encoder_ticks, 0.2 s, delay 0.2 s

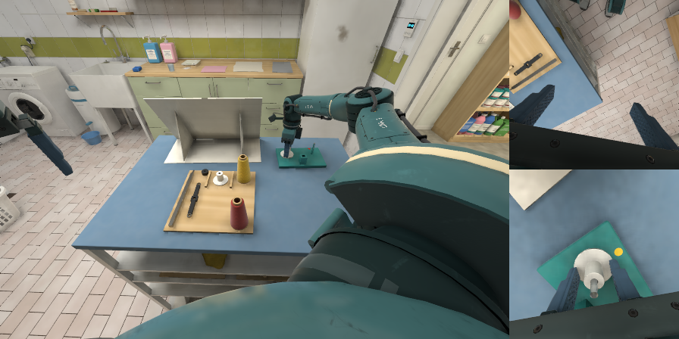R joints 87 66 -111 51 -76 71 -44, 458 -612 36, 0 -1 -100, 45 -89 0, 44. L joints 116 22 -93 86 -67 98 -115, 460 69 318, 0 0 -100, 0 100 0, 110. Torso joints 434. Base. Head -44 42. Camera 90 -58 509, 54 -52 -67, -69 -72 0
3038,2801,790,2624,1182,2861,1546,44,3365,2302,985,3025,1290,3163,735,110,434,0,0,2048,1549,2524

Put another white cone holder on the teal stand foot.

3099,2833,797,2679,1144,2914,1571,44,3365,2302,985,3026,1290,3163,735,110,434,0,0,2048,1549,2524
